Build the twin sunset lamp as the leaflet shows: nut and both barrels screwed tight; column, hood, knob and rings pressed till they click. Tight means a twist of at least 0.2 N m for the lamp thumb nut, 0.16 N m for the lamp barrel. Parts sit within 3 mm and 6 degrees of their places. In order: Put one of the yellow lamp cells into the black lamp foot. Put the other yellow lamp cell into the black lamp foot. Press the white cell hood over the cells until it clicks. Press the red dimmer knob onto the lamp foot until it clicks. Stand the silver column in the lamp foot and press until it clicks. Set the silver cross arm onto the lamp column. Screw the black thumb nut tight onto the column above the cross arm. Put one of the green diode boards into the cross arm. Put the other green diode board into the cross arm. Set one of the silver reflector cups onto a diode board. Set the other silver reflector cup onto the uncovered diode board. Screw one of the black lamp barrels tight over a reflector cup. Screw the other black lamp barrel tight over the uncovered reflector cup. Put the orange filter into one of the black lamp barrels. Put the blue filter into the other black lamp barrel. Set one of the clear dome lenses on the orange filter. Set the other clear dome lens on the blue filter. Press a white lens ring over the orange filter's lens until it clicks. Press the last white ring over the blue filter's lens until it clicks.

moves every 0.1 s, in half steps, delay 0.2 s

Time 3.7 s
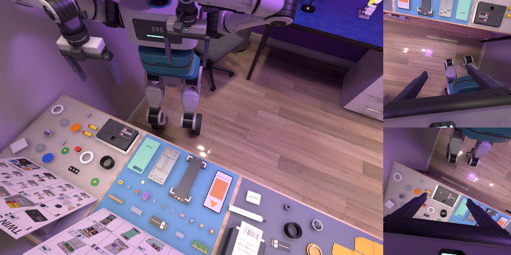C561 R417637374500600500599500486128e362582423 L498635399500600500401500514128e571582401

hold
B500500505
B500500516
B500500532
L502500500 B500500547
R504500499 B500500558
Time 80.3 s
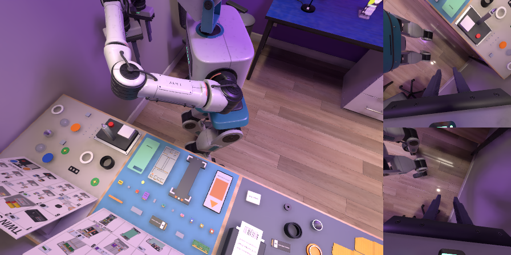C561 R434673484500600500402500521041e484618539 L439648404500600500411500453037e462597334

L499500498500498500500 B499500568
B499500571
R500500500 B500500570
B500500565
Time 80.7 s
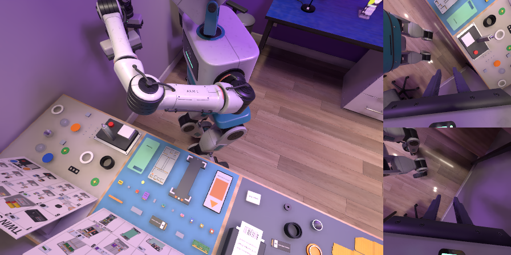C561 R422673465500600500400500504041e459618525 L442648387500600500421500438037e479597321

B500500557
B500500547
R500500502 B500500534
R500500502 L500500502 B500500519
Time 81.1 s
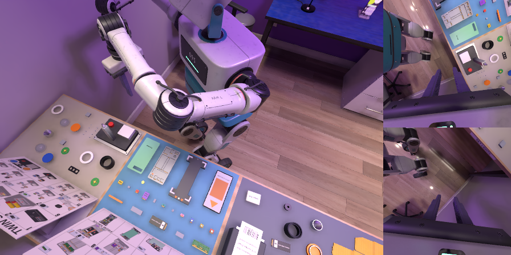C561 R414673442500600500401500485041e440618510 L448648369500600500435500424037e496597312

hold
R502500504 L500500502500502500500
R500500502
L500500500
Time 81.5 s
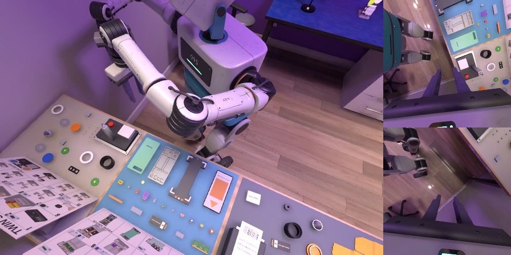C561 R413673437500600500402500480041e437618507 L450648365500600500438500421037e499597311

hold
hold
hold
L516502482
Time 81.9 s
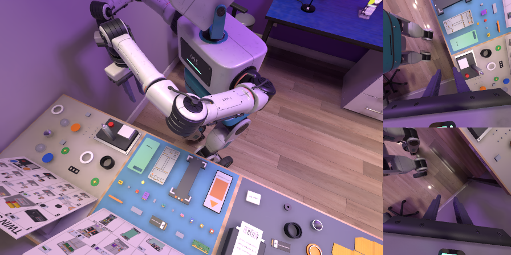C561 R413673437500600500402500480041e437618507 L450648366500600500438500422037e499597311

L536502461500498500500
L554502443500494500500
L563504432500490500503
L570506427500484498500
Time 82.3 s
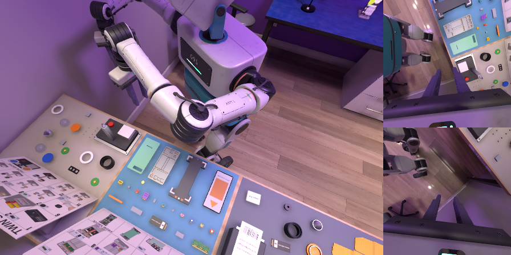C561 R413673437500600500402500480041e437618507 L458649356499600500440499420037e505598303

L574506423500478498500
L574504423500474498500
L574504423500472498500
L576506423500472498500
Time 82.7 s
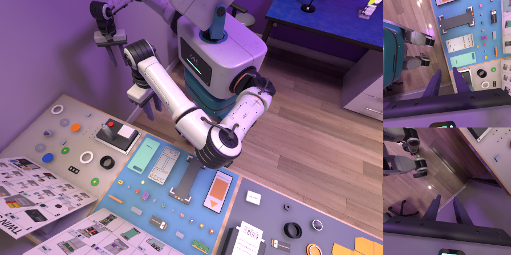C561 R413673437500600500402500480041e437618507 L472650342499600500452500412037e522600288

L576508423500472498500
L576508423498472498500e602518466
L576508423498474498500e607518475
L576508423500474498500
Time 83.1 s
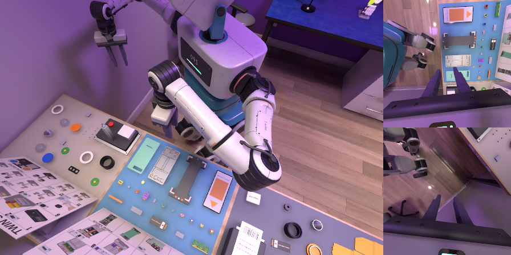C561 R413673437500600500402500480041e437618507 L489652325499600500472500404040e545605279

L576510423500472498500
L576510425498472498500
L576512427498472498500
L578512426500472498500
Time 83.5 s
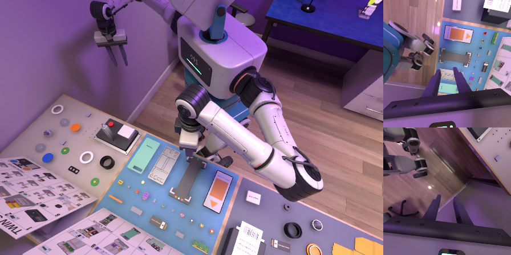C561 R413673437500600500402500480041e437618507 L508654307499600500495500400040e569612277

L578512426500472498500
L578512428498472500500
L576512429498474500500
L562510444498480498500
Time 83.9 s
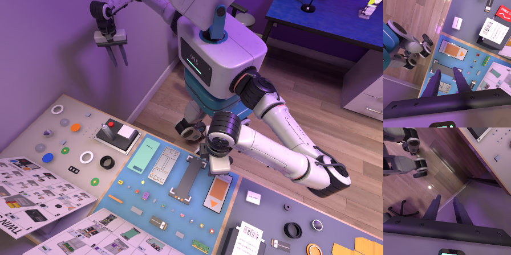C561 R413673437500600500402500480041e437618507 L526657292499600500516501401040e591620282

L547506457498484498500
L538504462498486498500
Re502500500 L544506460500484498500e538502526
L560510448500480500500
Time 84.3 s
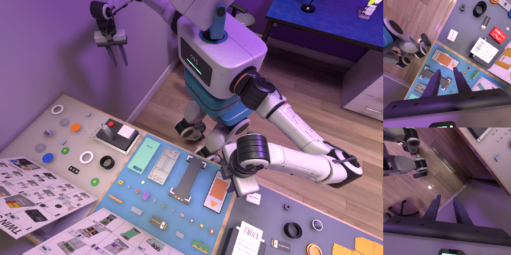C561 R412673437500600500402500480041e437618507 L535658283500600500527500404040e602624288

L573514435498474500500
Re500500498 L578516430498472500500e551492548
L579518432500472500500e547474549
L579520432498472498500e543462549
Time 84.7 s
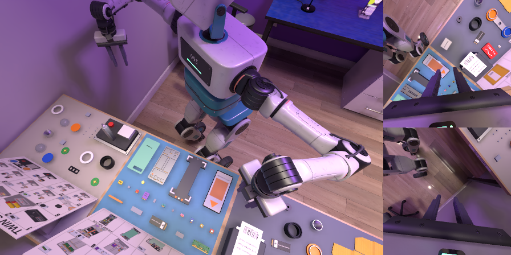C561 R413673437500600500402500480041e437618507 L550661270499600501544501410040e613624298

L579524432498472498500e532456541
L577528434498474500500e521462532
L575534433498472500500
L575540435498472500500
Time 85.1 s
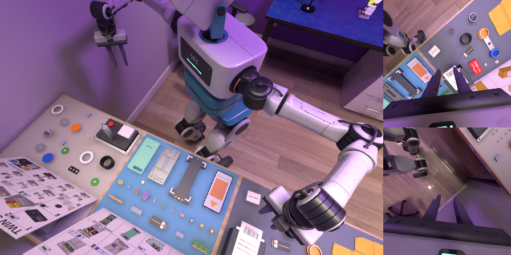C561 R413673437500600500402500480041e437618507 L568666256500600501562501421040e620615306

L573544435498472500500
L571550437498472500500
L571554439498472500500
L568554441498474500500e490514483
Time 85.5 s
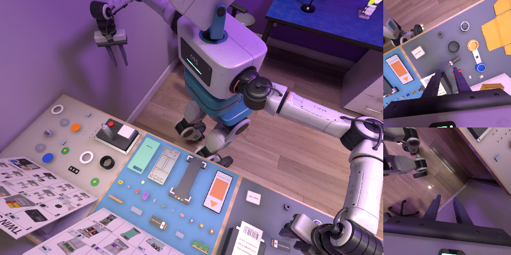C561 R413673437500600500402500480041e437618507 L587677240500600501579501438040e621614307

L568556441498474500500
L567556438498478500500
L566556442498484498500
L555556449498490498500
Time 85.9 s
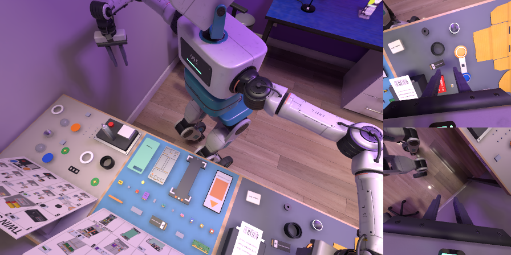C561 R413673437500600500402500480041e437618507 L601687229499600501588501452040e617617302

L542552460498494500500
L523544474
L507534489
L500518498
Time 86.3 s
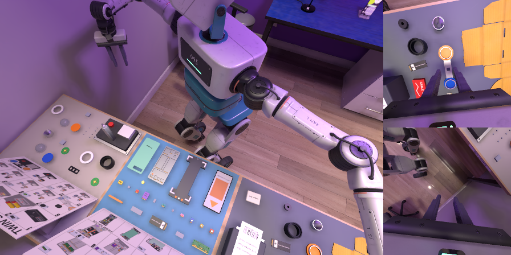C561 R413673437500600500402500480041e437618507 L611698221499600501590501457040e611621295

L498506500
hold
hold
hold
